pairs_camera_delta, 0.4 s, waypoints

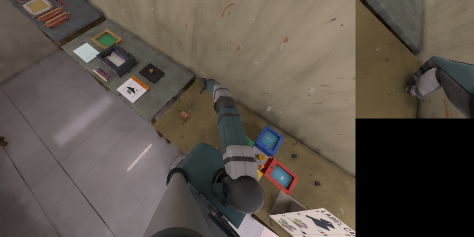R 249 -298 1090, 34 20 92, -40 -86 33, 11, tips 16 28 124, 15 65 125, 6 43 67. Base. Camera 1725, 0 -36 -93

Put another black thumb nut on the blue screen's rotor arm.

position x=+73 y=+54 z=-126 rotation rx=+0.0 ry=+2.5 rz=+6.3 grip=-11 thumb thumb_x=+1 thumb_y=+15 thumb_z=-5 index index_x=+2 index_y=-15 index_z=-5 middle middle_x=+0 middle_y=+1 middle_z=-4
